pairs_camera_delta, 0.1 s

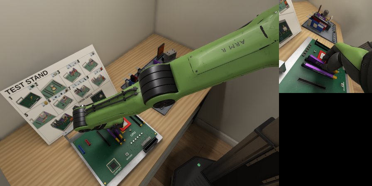R -115 153 727, -2 64 76, 78 -47 42, 1, tips 15 38 124, 25 54 126, 6 55 125, -10 41 61. Base. Camera 730, 0 -63 -78

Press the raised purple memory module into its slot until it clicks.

position x=+0 y=+0 z=+0 grip=-1 thumb thumb_x=+3 thumb_y=+23 thumb_z=-10 index index_x=-3 index_y=-12 index_z=-5 middle middle_x=+0 middle_y=-9 middle_z=-5 ring ring_x=+0 ring_y=+1 ring_z=-2
